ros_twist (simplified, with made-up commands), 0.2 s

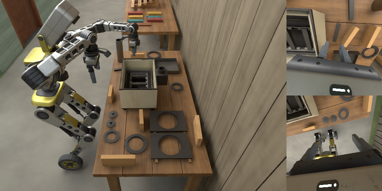R 336 -222 420, 0 0 -100, 0 -100 0, 110. L 517 318 221, 1 0 -100, 18 98 0, 35. Base. Camera 590 -1090 1065, 0 73 -68, 100 0 -1

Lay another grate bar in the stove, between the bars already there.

right_twist: {linear: {x: 0.000, y: 0.000, z: 0.000}, angular: {x: 0.00, y: 0.00, z: 0.00}}
right_gripper: {position: 0.110}
left_twist: {linear: {x: -0.005, y: 0.062, z: -0.268}, angular: {x: 0.02, y: -0.01, z: -0.03}}
left_gripper: {position: 0.035}
cmd_vel: {linear: {x: 0.000, y: 0.000}, angular: {z: 0.00}}
